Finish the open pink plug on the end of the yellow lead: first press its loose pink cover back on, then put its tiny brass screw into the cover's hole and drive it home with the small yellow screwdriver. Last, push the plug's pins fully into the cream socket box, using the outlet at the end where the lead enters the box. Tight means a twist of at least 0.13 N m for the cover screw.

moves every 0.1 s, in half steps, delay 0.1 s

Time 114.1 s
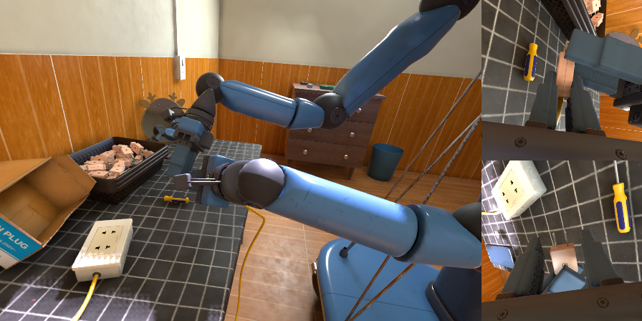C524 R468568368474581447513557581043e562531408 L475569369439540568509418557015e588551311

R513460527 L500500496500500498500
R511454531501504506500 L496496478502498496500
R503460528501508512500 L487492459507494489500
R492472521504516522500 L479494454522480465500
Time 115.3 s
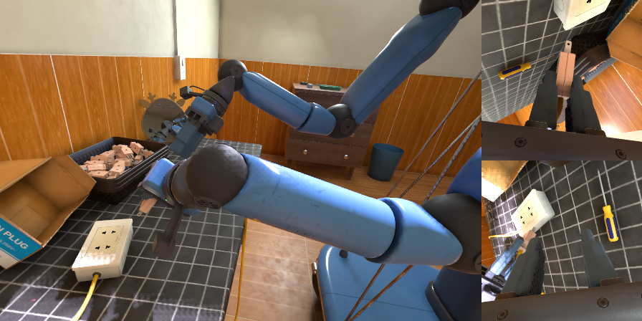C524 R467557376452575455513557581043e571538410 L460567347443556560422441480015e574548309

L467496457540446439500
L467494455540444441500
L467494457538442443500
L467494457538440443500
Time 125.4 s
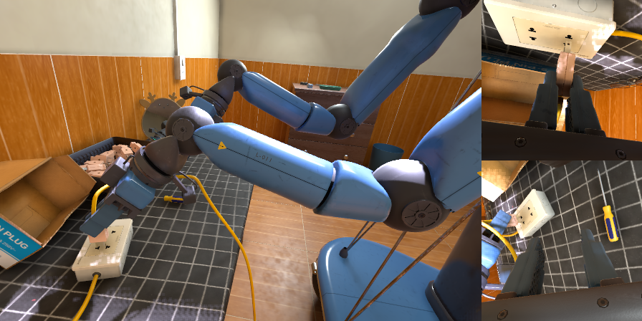C524 R467557376452575455513557581043e571538410 L442571328431571484522500402015e559541318

L500508500
L500508500
L500510500
hold
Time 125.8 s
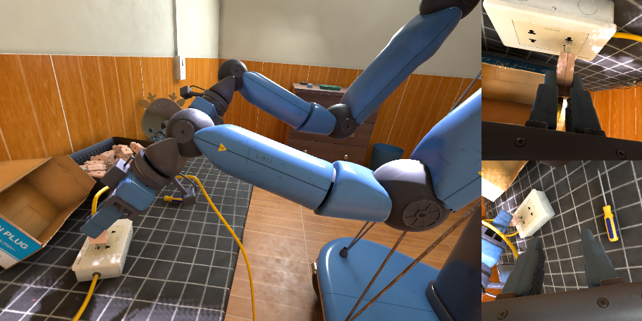C524 R467556376451575455513557581043e571538410 L442571328431570484522500402015e559541318

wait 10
L502502500
L504496500
hold
hold
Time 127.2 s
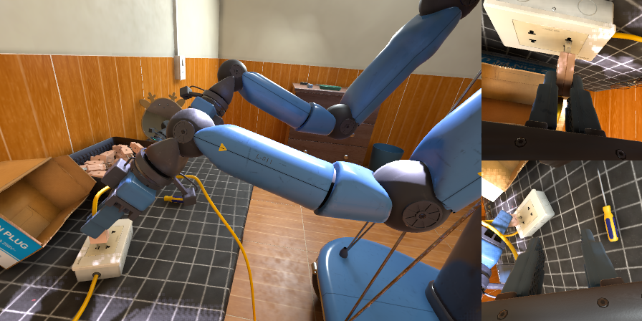C524 R467557376452575455513557581043e571538410 L442571328431571484522500402015e560541318

L500504500
L500510500
L500508500
hold
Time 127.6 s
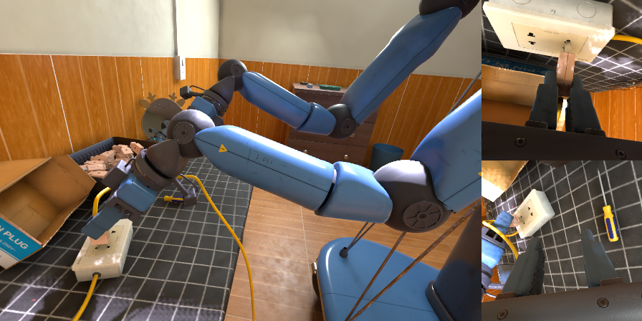C524 R467556376452575455513557581043e571538410 L442572328431571484522500402015e560541318

hold
hold
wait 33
L500506500
L500512500
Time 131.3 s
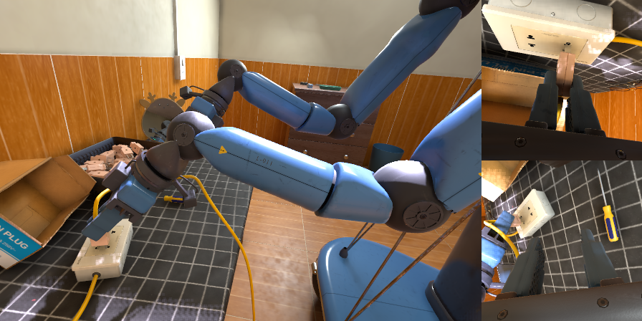C524 R467557376452575455513557581043e571538410 L442573328431571484522500402015e560541318

L500518500
L500522500
L500528498
L500532498
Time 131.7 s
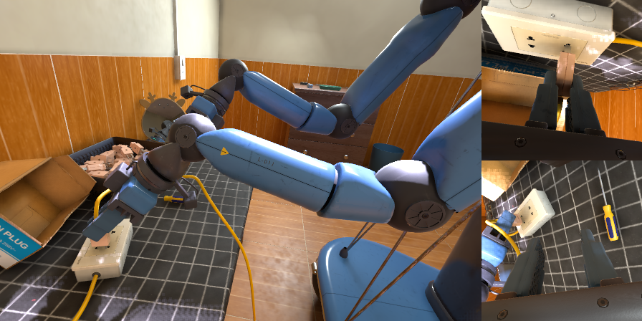C524 R467556376451575455513557581043e571538410 L442573328430570484522500402015e560541318

L498534498
L498534498
hold
hold
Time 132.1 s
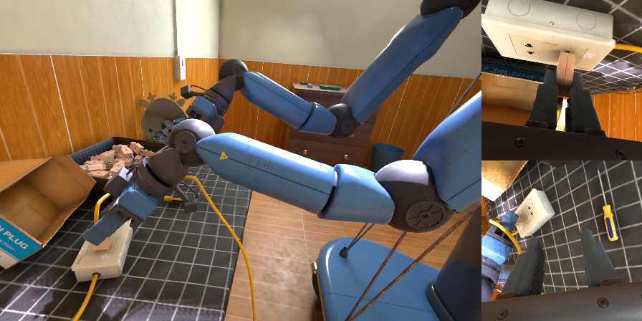C524 R467556376451575455513557581043e571538410 L442575328430570484522500402015e560541318

hold
hold
hold
hold
hold
L500522498
L500524498
L500526498
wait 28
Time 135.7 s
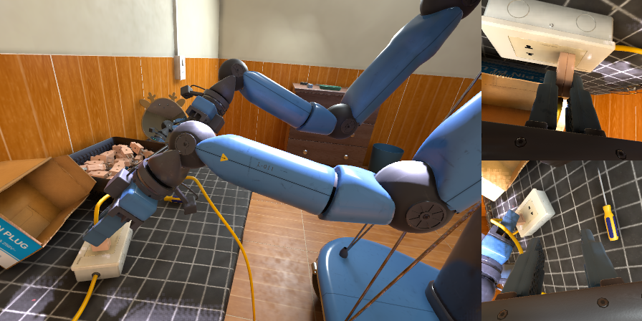C524 R467556376451575455513557581043e571538410 L442576328430570484522500402015e560541318

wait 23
L502514500
L502504500502498496521
L502502500
L502502500500500496500
hold
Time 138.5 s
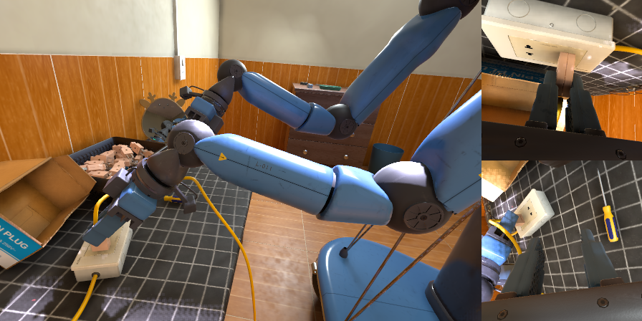C524 R467557376452575455513557581043e571538410 L442575328431570484522500403015e560541318

hold
hold
L502500502
L512504503
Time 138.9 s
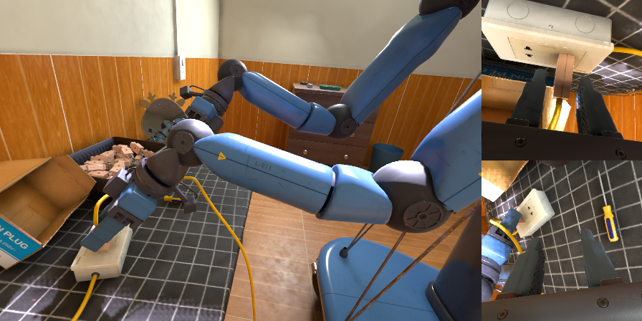C524 R467556376452575455513557581043e571538410 L442576328432571484522499402036e560541318

L525508505
L531506507
L535504508
L539502510
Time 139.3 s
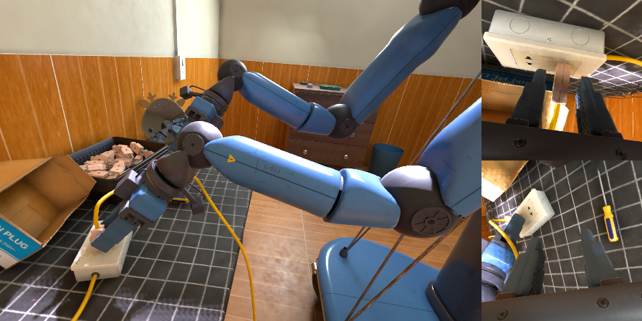C524 R467556376452575455513557581043e571538410 L447577329432571484522499402036e564543318

L539502510
L525500505
hold
hold
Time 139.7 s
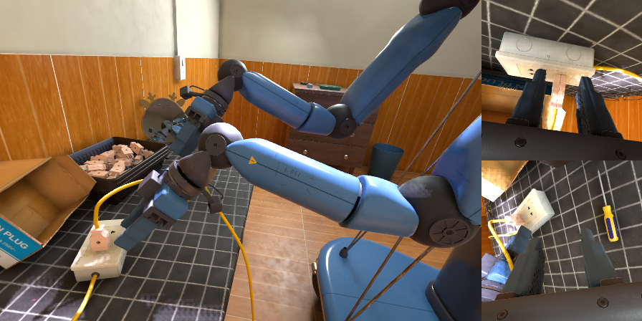C524 R467556376452575455513557581043e571538410 L454577331432571484522499402036e570546318

hold
L511496475
L527494449
L534488440
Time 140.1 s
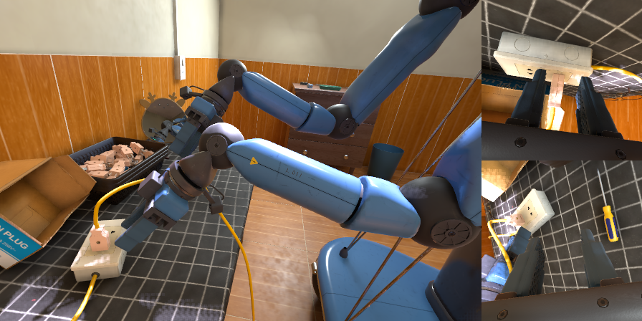C524 R467557376452575455513557581043e571538410 L455577328432571484522499402036e572546317

L538480440
L546466441
L550458444
L532470464
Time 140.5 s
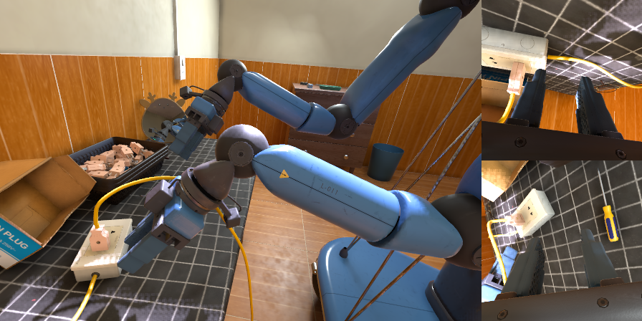C524 R467557376452575455513557581043e571538410 L465571314431571484522500402036e583550311

hold
hold
hold
hold
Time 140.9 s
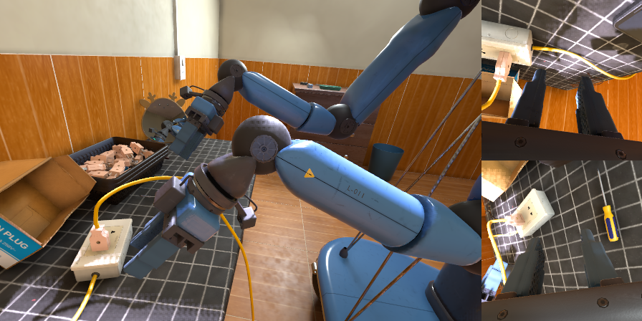C524 R467557376452575455513557581043e571538410 L467569311432571484522500402036e584550310

hold
hold
hold
hold
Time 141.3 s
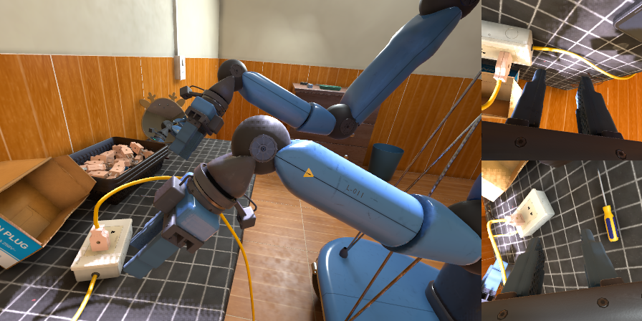C524 R467556376452575455513557581043e571538410 L467569311432571484522499402036e584550310

hold
hold
hold
hold
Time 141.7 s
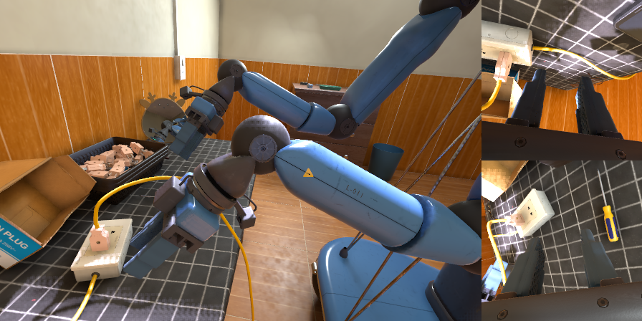C524 R467556376452575455513557581043e571538410 L467569311432571484522499402036e584550311

hold
